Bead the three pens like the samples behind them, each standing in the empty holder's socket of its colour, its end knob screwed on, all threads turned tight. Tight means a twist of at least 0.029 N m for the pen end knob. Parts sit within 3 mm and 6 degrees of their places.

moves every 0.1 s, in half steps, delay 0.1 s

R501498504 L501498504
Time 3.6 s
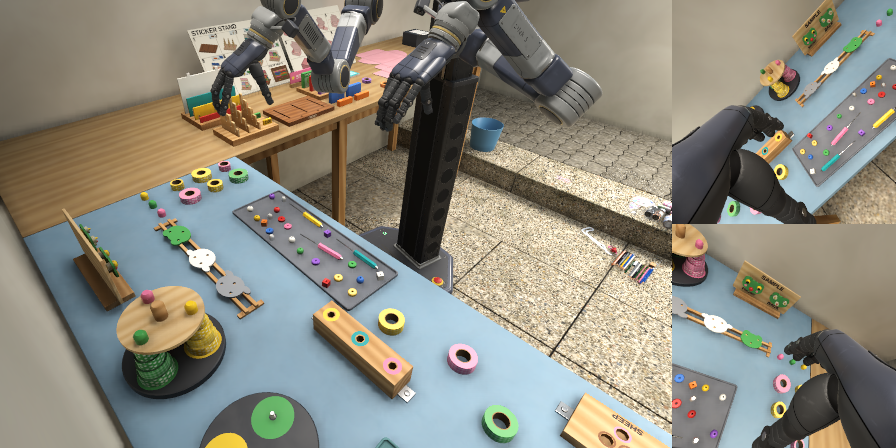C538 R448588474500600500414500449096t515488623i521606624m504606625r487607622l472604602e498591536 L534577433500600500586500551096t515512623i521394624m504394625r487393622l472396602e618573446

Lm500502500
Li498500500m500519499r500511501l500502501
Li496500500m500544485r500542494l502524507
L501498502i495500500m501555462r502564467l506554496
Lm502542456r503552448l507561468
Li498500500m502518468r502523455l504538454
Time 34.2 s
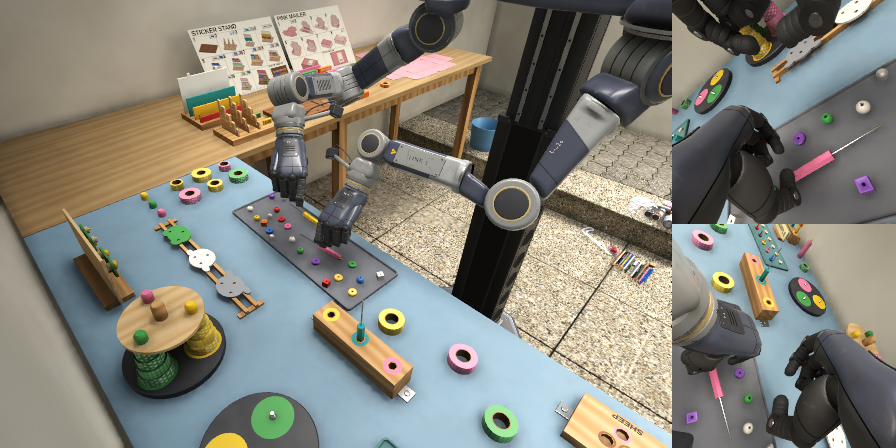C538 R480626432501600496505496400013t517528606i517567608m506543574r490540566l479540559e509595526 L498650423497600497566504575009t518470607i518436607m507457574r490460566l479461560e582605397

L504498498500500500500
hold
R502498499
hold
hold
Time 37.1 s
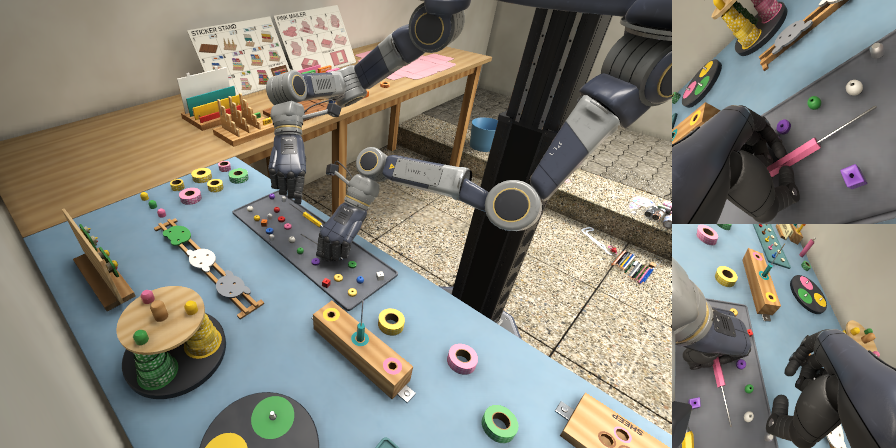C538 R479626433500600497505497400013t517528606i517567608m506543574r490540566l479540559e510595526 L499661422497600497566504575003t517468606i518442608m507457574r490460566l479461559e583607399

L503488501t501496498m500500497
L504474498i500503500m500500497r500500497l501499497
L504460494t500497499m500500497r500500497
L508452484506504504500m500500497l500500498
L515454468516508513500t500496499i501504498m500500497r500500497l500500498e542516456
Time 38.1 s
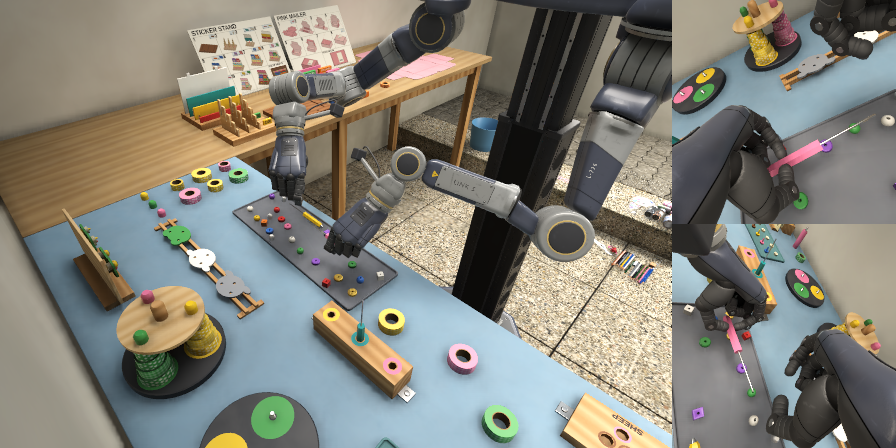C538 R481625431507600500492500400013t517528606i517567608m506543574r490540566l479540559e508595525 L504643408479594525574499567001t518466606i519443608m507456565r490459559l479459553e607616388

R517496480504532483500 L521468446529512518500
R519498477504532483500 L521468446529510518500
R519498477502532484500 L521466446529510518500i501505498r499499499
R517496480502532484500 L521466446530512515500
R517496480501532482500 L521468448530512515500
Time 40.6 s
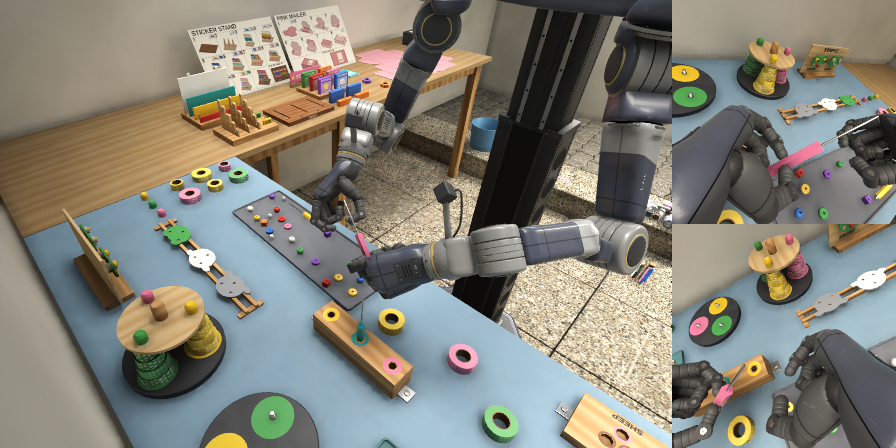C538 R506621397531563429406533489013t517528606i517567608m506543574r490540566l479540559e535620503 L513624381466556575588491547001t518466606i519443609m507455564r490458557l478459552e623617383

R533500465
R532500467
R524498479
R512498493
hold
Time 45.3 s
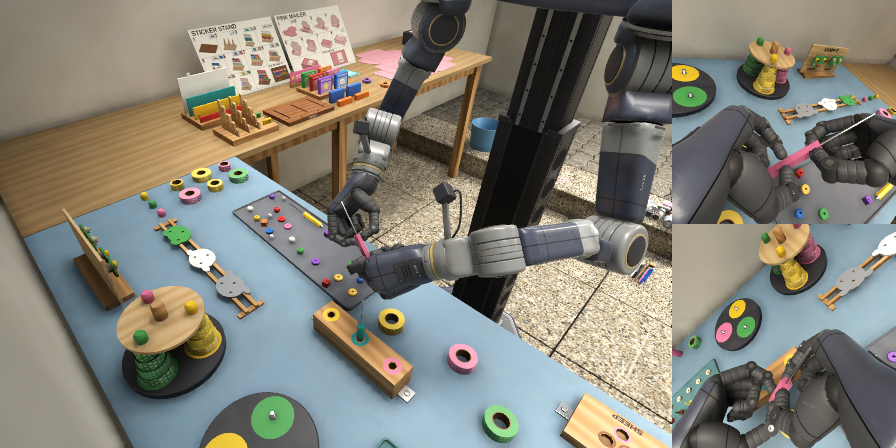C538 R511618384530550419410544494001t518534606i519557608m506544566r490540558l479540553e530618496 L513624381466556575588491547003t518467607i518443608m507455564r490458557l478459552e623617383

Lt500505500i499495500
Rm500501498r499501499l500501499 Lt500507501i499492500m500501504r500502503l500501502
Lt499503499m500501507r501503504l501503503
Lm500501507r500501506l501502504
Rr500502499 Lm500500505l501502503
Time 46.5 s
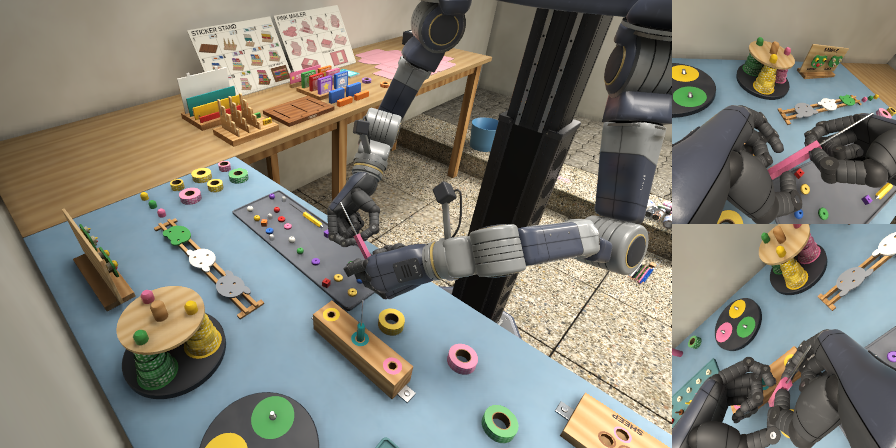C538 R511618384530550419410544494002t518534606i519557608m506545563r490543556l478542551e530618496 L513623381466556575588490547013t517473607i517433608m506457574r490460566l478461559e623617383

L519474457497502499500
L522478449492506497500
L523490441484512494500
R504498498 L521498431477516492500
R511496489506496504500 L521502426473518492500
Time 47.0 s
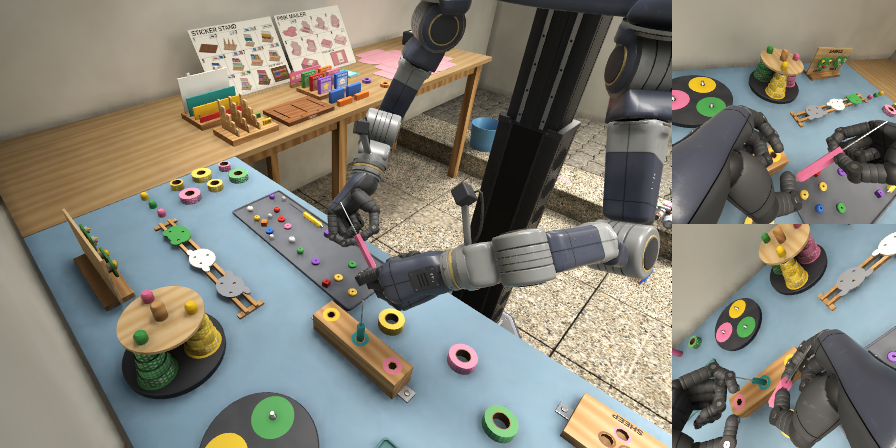C538 R511618384530550419410544494002t518534606i519557608m506545563r490543556l478542551e530618496 L519619366472564572590491542013t517473607i517433608m506457574r490460566l478461559e622611372

R520494474513494510500 L524504427471520493500e494458444
R527490456518490516500 L523506425471520493500
R535490444524488520500 L523506425472518495500
R536492437526488521500e438440400 L524504427471518497500
R536498435526486521500e457438399 L524504427471520497500
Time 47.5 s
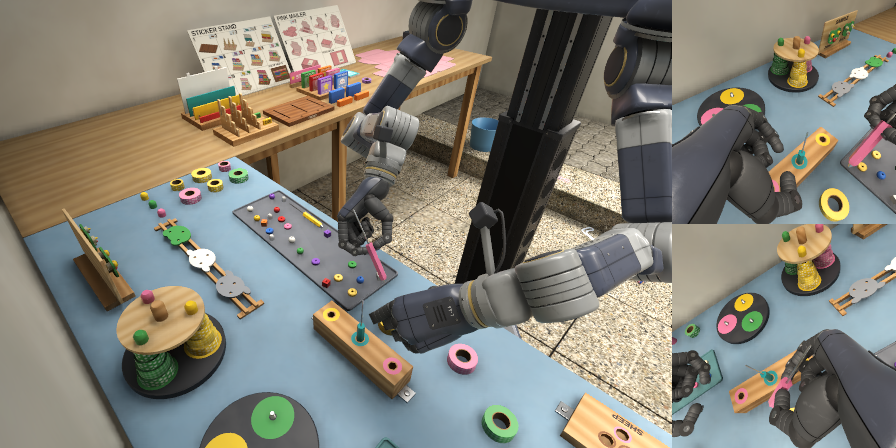C538 R518617373529566431406533492002t518534606i519557608m506545563r490543556l478542551e514608477 L525622344489583555596495527013t517473607i517433608m506457574r490460566l478461559e620600360

R529506436525486522500e477442403 L524504427471520497500
R524514438523486525500 L522504428469518498500
R518524438525486524500 L522504428470518500500
R510534442525488524500 L523504430470520502500
R502540447523488523500 L523504430470520502500
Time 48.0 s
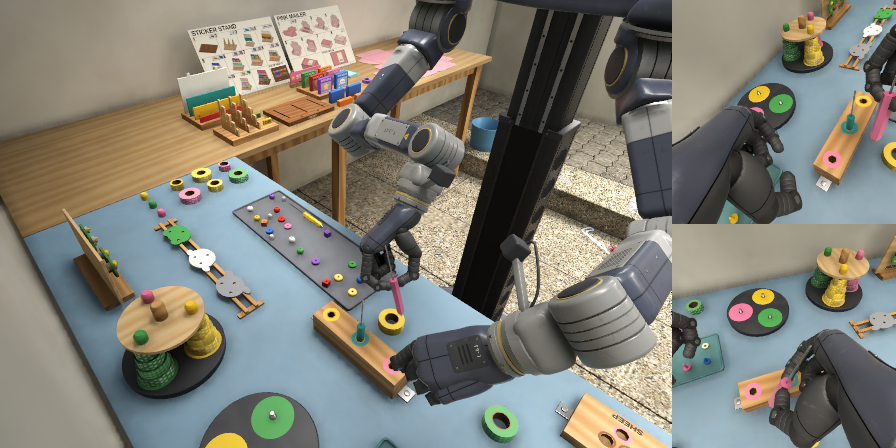C538 R524623355519587454402514485002t518534606i519557608m506545563r490543556l478542551e513593452 L532624322498595531600499509013t517473607i517433608m506457574r490460566l478461559e618590352

R498544453520486522500 L523504430470518502500
R495538467517488519500 L521504431471518503500
R495526483512494512500 L520504435472518505500
R497512493505498507500 L517502452478514505500
L512500467484510503500
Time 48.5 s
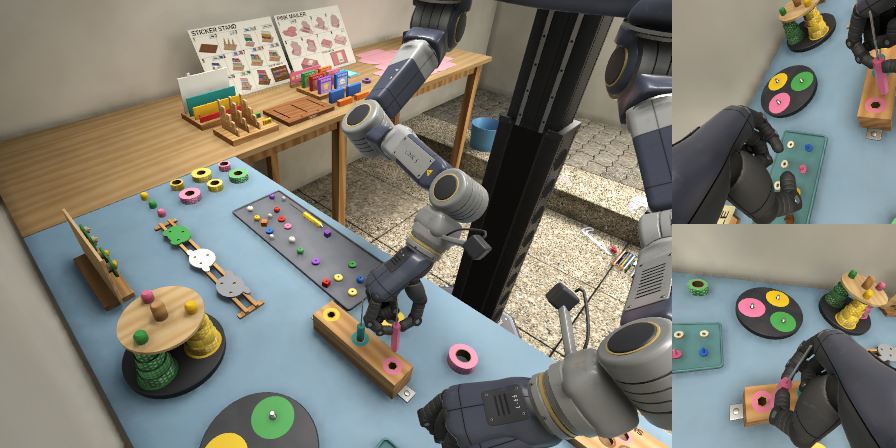C538 R522633346507595470403500478002t518534606i519557608m506545563r490543556l478542551e519588442 L538626301498600506600502491013t517473607i517433608m506457574r490460566l478461559e617584349

L506498484
hold
hold
hold
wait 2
L500496506e503494497
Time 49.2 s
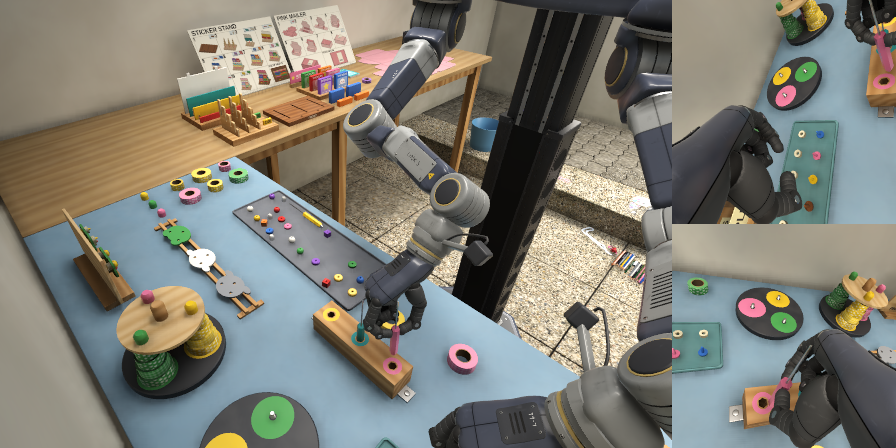C538 R522633346507595470403500477002t518534606i519557608m506545563r490543556l478542551e519588442 L539626298497600501599503488013t517473607i517433608m506457574r490460566l478461559e616583348

hold
hold
hold
R502506495494502507500
R504512488491504510500
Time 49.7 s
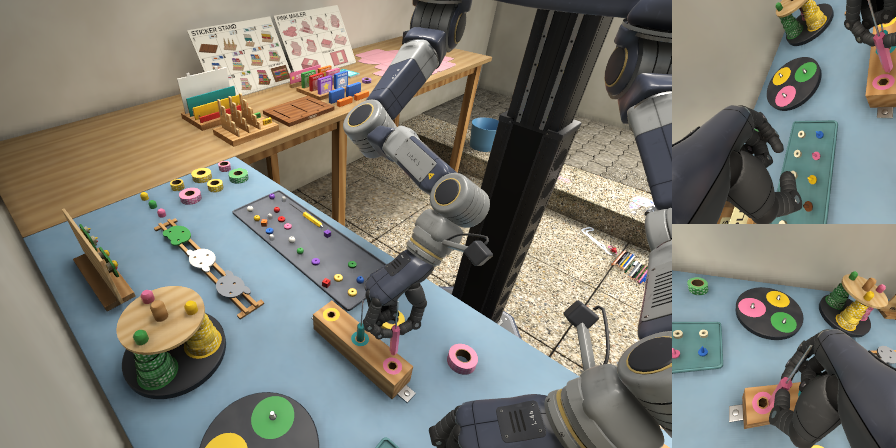C538 R522633345506595469403499478002t518534606i519557608m506545563r490543556l478542551e520588441 L539626298498600501599503488013t517473607i517433608m506457574r490460566l478461559e617583348

R503512492494504507500e510496492
R502508499
R499504503
R500506504
R500506504
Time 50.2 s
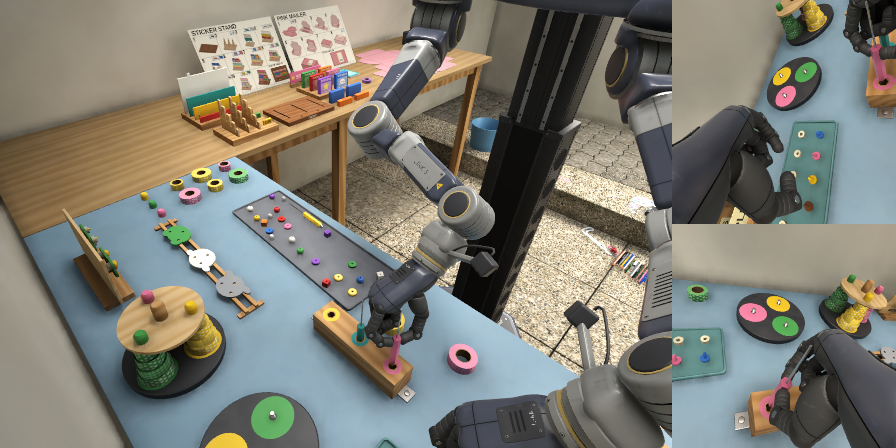C538 R523636343501594466402494480002t518534606i519557608m506545563r490543556l478542551e521588440 L539626298497600501599503488013t517473607i517433608m506457574r490460566l478461559e617583348

R502506504
R502508504
R501510502
R501510502
R500508504
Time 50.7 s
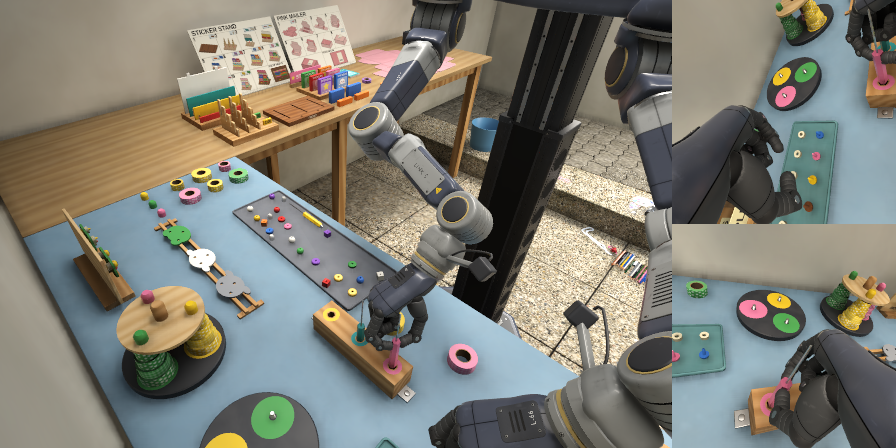C538 R523639343501594466402494480002t518534606i519557608m506545563r490543556l478542551e522589441 L539626298497600501599503488013t517473607i517433608m506457574r490460566l478461559e617583348

R500504504
hold
hold
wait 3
R499496503
hold
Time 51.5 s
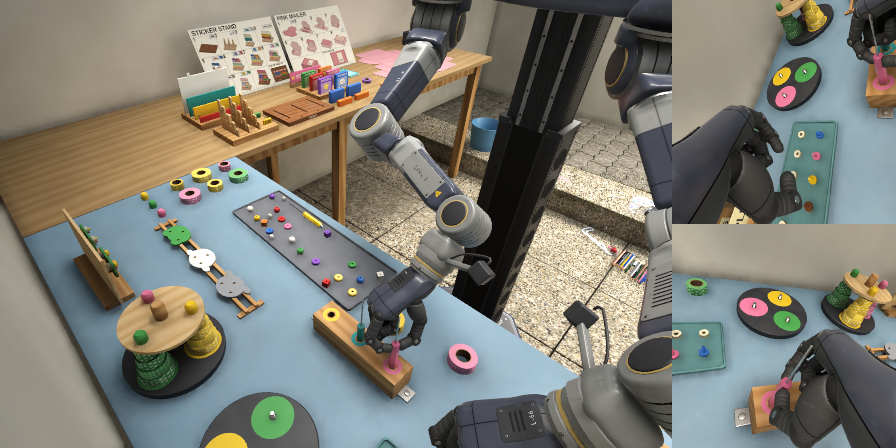C538 R523640343501594466402494480002t518534606i519557608m506545563r490543556l478542551e522590441 L539626298498600501599503488013t517473607i517433608m506457574r490460566l478461559e617583348

Rt500503499i501494496
hold
hold
R500508504
R500518504
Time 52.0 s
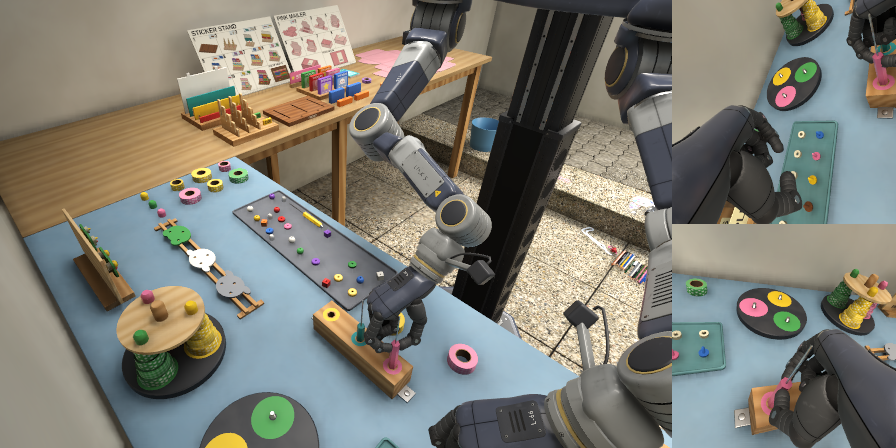C538 R522640343501594466402494480002t518534606i518557608m506545563r490543556l478542551e522590441 L539626298497600501599503488013t517473607i517433608m506457574r490460566l478461559e617583348

R502522504
R501520502
R499516503
R500510504
R500504504
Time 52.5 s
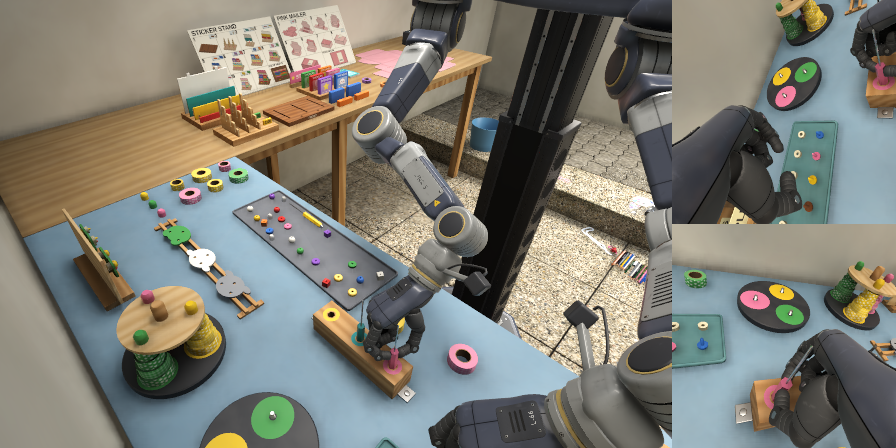C538 R523646343501594466402494480002t518534606i518557608m506545563r490543556l478542551e523591441 L539626298498600501599503488013t517473607i517433608m506457574r490460566l478461559e617583348

R499500503
hold
hold
Rt500503499i501496498 Lt500498500i500501500
Rt500501500i500499500 Lt500497499i500503499m500500499r500500499
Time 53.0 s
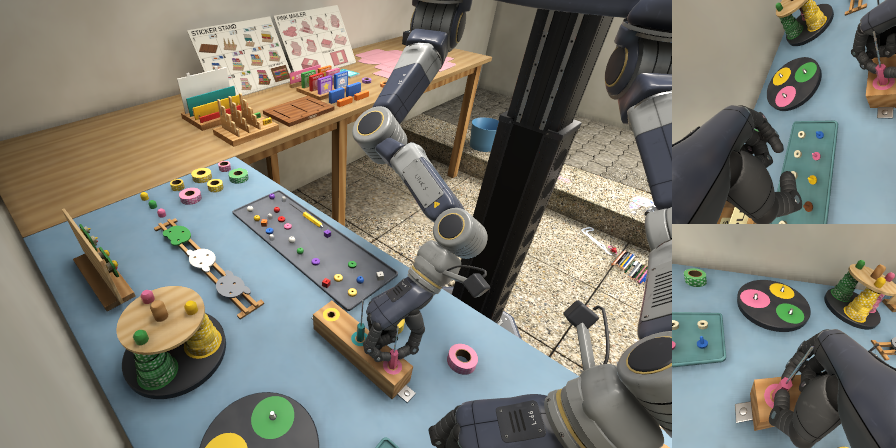C538 R523646343501594466402494480002t518534606i519557608m506545563r490543556l478542551e524591441 L539626298497600501599503488013t517473607i517433608m506457574r490460566l478461559e617583348

Rt500499500i500501500 Lt500497500i500502500m500499500r500500501
Rt500497501i500502500 Lt500498499i500503499r500500499
Rt500496501i500503499 Lt500499500i500501500m500500501r500500501
Rt500495500i499504499 Li500502499m500501500r500500499
Rt500496499i499507500m500499505r500498504l500499501 Li500500501m500500501r500500501
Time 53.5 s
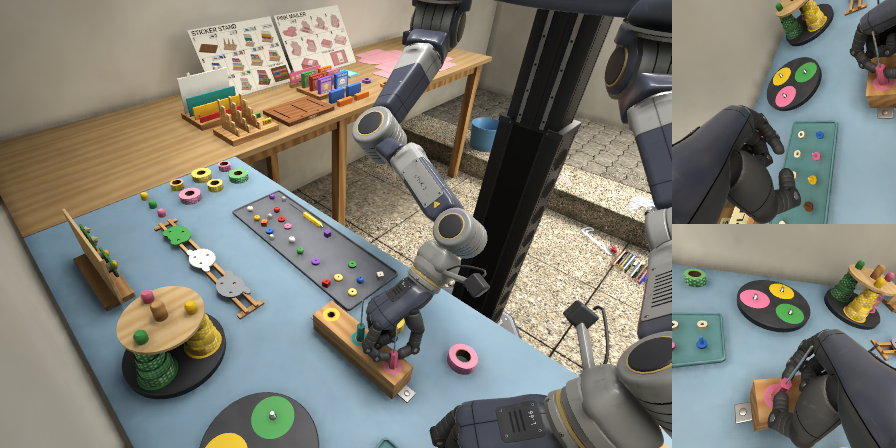C538 R522646343501594466402494480008t518530607i518560607m506545563r490543556l478542551e523591441 L539626298498600501599503488008t517470606i518436608m506457574r490460566l478461559e617583348

Rm500498507r500499504l501498505 Li500499500
Rm500498508r500498507l500499504 Li500499500
Rm500500506r500500504l500499503
Ri500501500m500501504r500500503l500500502
Rm500501503r500500502 Li500501500
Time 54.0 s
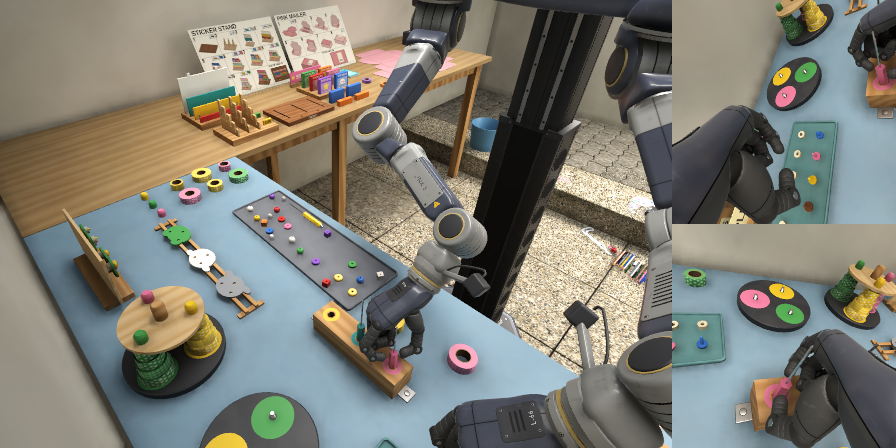C538 R522646343501594466402494480012t518527606i517566608m506543572r490541563l478540556e523591441 L539626298498600501599503488009t517470606i518435608m506456575r490460566l478461559e617583348

Rr500500502l501500502
Rr500500502
R502494504r500500502l500500502
R502482504r500499501
R500464504r500499501
R500436504l501499501e481478497
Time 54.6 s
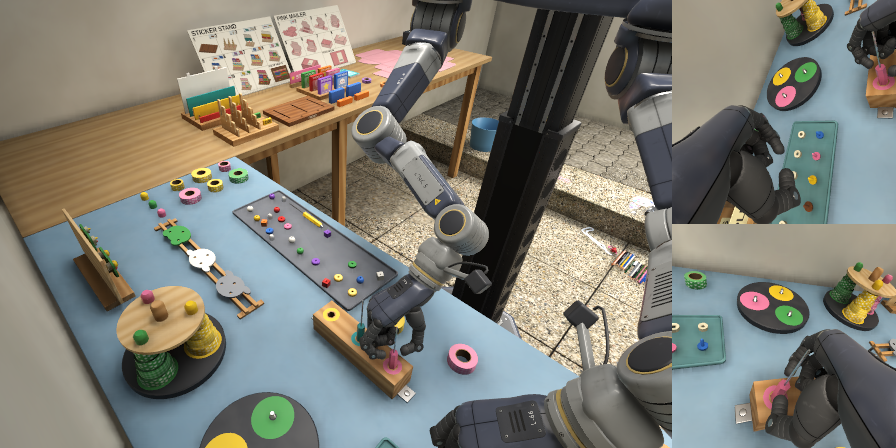C538 R523642344501594466402494480013t518527606i517567608m506543574r490540566l478540559e522591441 L539626298497600501599503488009t517470606i518436608m506456575r490460566l478461559e617583348

R499414507e476470495
R498412512e479472496
R496424517500498500500e478478500 L499498507
R482452536503490501500 L493496525498496501500
R468480557504480500500 L485496547500494500500
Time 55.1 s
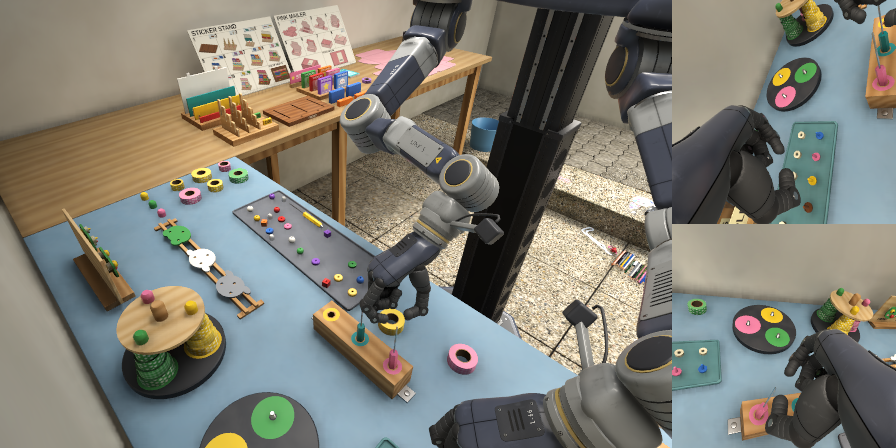C538 R521622348502594466403494477013t518527606i517567608m506543574r490540566l479539560e515585443 L538625300497600500599503489009t517470606i518436608m506456575r490460566l478461559e618584349

R456496577507474501500 L475494575499490498500
R450502588507468501500e441522596 L470492593499486498500
R449504591507466501500e446516605 L468492600499486498500
R449502591508468503500e458514607 L468492600501486497500
R449502591508468503500e468510609 L466494599501486497500
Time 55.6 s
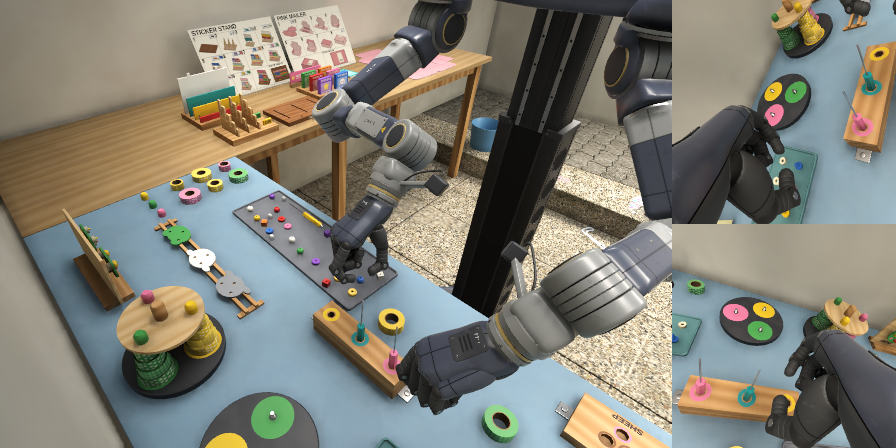C538 R508622371509596474414494449013t518527606i517567608m506543574r490540566l479539560e500591471 L530624324499600500600501501009t517470606i518436608m506456575r490460566l478461559e623595355

R449504591508468503500e475504610 L466494599501486497500
R448504589509468505500e483498609 L466492601501484497500
R448502589507466506500e488492607 L466494601501484497500
R449502591507466506500e495486606 L468494598501486497500
R447502592507468506500e501478601 L468494598501486497500
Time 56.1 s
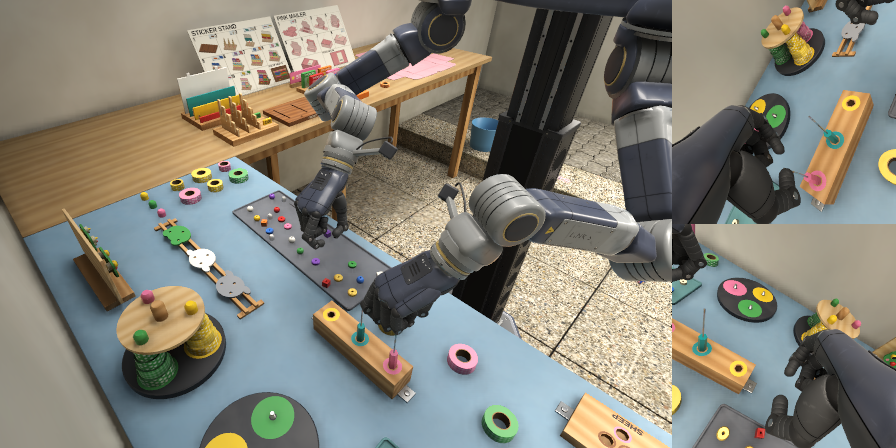C538 R493623396511598484435495424013t518527606i517567608m506543574r490540566l479539560e496591502 L521623351502600500599498516009t517470606i518436608m506456575r490460566l478461559e617600360

R449502591507468506500e505472595 L468494598500486500500
R449504591507468506500e509470588 L468496598500486500500
R448502589505466507500e514470579 L469500597501484497500
R450502588505466507500e519472570 L469504597501484497500
R450502588505466507500e521476561 L469510597501486497500
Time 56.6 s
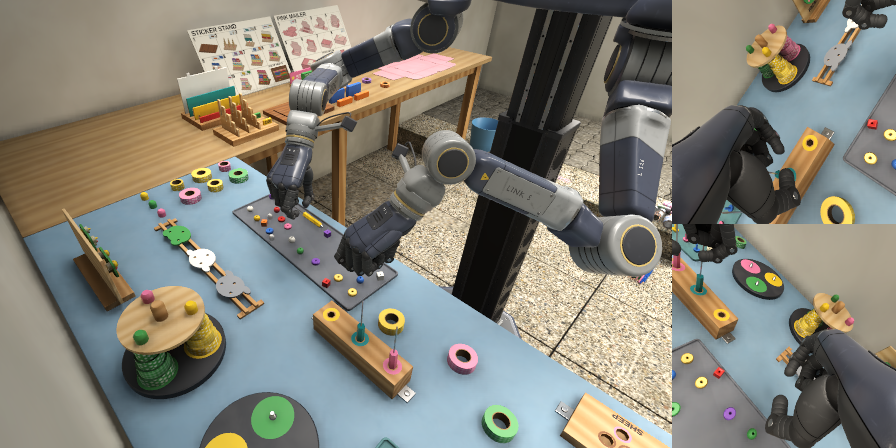C538 R479624421508599492462496408013t518527606i517567608m506543574r490540566l479539560e500583526 L511622379503600501595497530009t517470606i518436608m506456575r490460566l478461559e604601365

R450502588503466507500e522482552 L469516596502486499500
R453502589503466507500e522488541 L470520593502486499500
R454502587504468509500e519492531 L470526593501486497500
R455502584504468509500e516496522 L472530592501484497500
R458502581501468508500e511496515 L472534592502484499500
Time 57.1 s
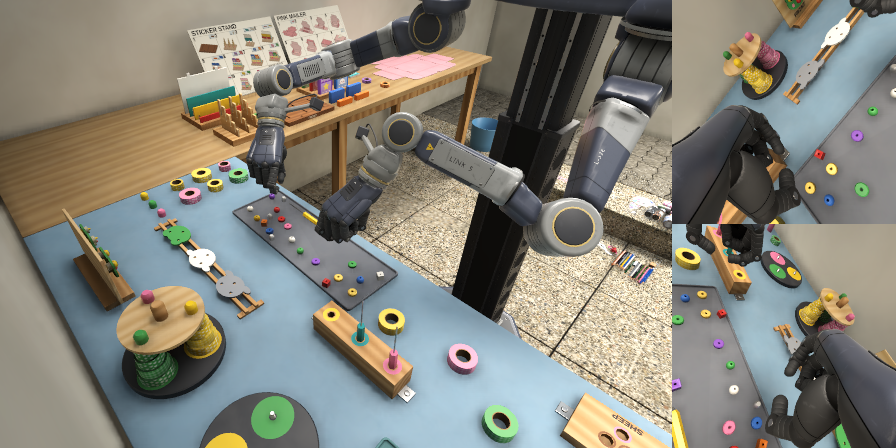C538 R464625446503600497492497400013t518527606i517567608m506543574r490540566l479539560e506580537 L502629405506600502590494543009t517470606i518436608m506456575r490460566l478461559e588600376

R468500563500474506500 L471536590502486499500
R478500542502484504500 L473536590502486499500
R491500521501492502500 L472536588502486499500
R500498504501496502500 L470536589500486500500
R502498499 L471536590500486500500e451476575
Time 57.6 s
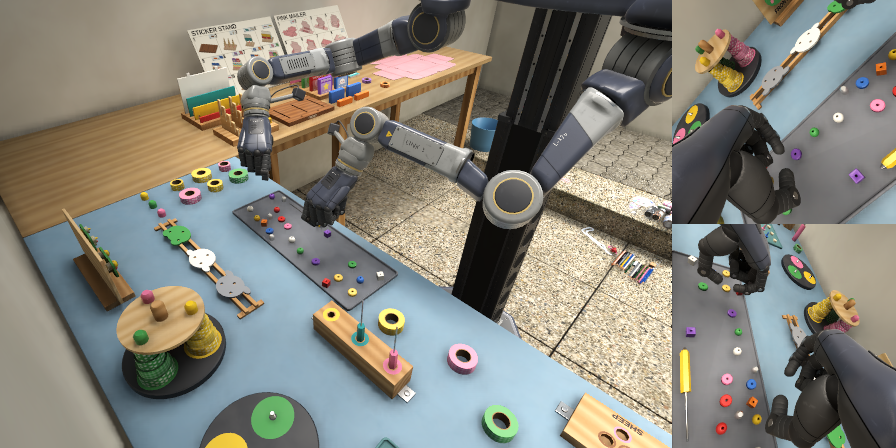C538 R459626456500600497506497400013t518527606i517567608m506543574r490540566l479539560e507579539 L493640431507600504583492555009t517470606i518436608m506456575r490460566l478461559e574597394

L473536590502486499500e453470580
L472536588502486499500
L475532584503486501500
L482524566503490501500
L488518544500494500500
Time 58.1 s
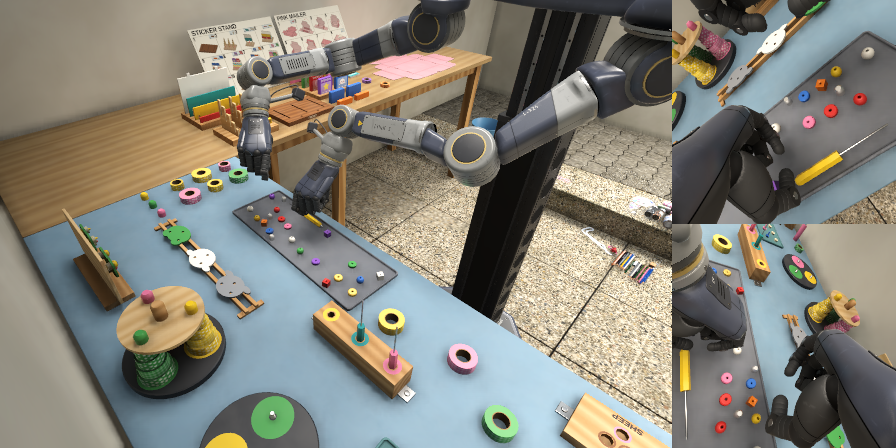C538 R458626457500600497506497400013t518527606i517567608m506543574r490540566l479539560e507579539 L485649454508600506576490565009t517470606i518436608m506456575r490460566l478461559e564589418

L493508520500496500500
L500500504
hold
hold
hold
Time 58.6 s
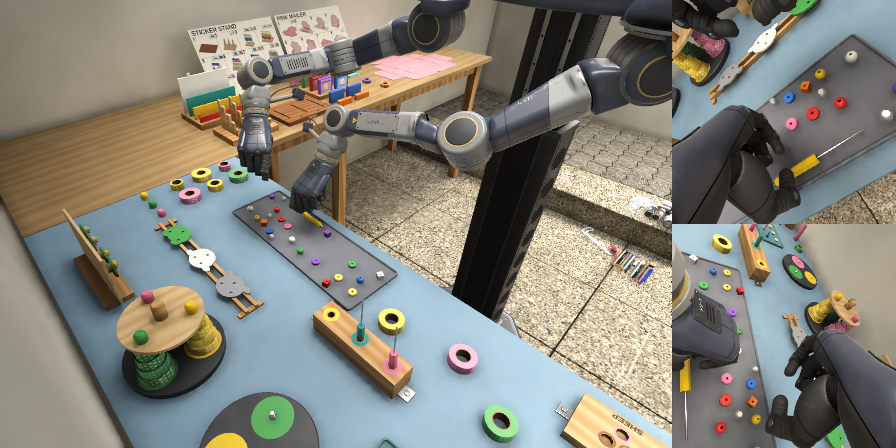C538 R458626456500600497506497400013t518527606i517567608m506543574r490540566l479539560e507579539 L484651457508599507574490566009t517470606i518436608m506456575r490460566l478461559e563587423

hold
R504498500 L506498498
R506500498 L507498495
hold
R504498498
hold
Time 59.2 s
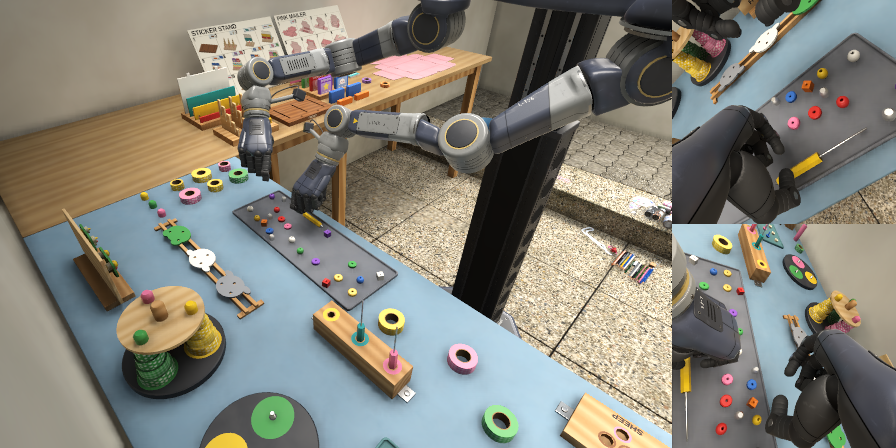C538 R459626456500600497506497400013t518527606i517567608m506543574r490540566l479539560e507580539 L485651456508600506574490566009t517470606i518436608m506456575r490460566l478461559e564587422

hold
L504520500
L509542501
L509544501500498500500
L504534500
L502518499
